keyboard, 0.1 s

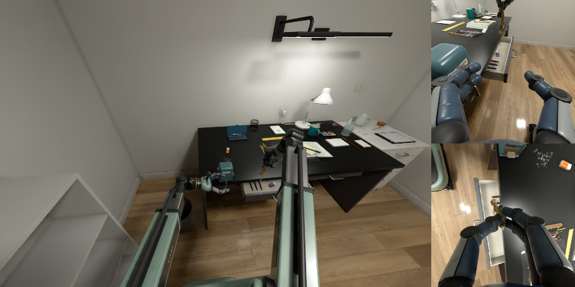R 300 595 607, -24 94 24, -9 -27 96, 0, tips 0 -7 146, 12 5 148, -12 6 147. L 51 677 529, 92 31 25, 26 0 -96, 74, tips 0 46 146, 12 -45 147, -12 -45 146. Camera 1535, 0 60 80, 100 0 0

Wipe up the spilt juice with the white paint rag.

-
